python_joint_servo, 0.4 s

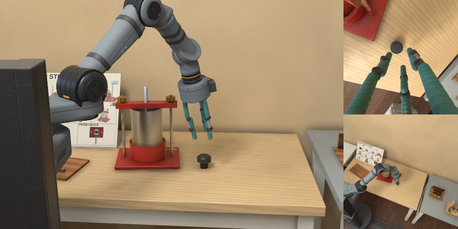R joints 59 -21 44 93 -14 33 63, 507 -441 134, 15 -18 -97, 95 -24 20, 48. Torso joints 812. Base. Camera -1083 -497 723, 95 10 -31, 10 -100 -1
arm.servo_j([1.036, -0.371, 0.776, 1.630, -0.246, 0.582, 1.102])
arm.gripper.move(0.048)
torso.move(0.812)
base.move(0.000, 0.000, 0.000)

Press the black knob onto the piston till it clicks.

arm.servo_j([1.003, -0.318, 0.917, 1.432, -0.238, 0.762, 0.982])
arm.gripper.move(0.076)
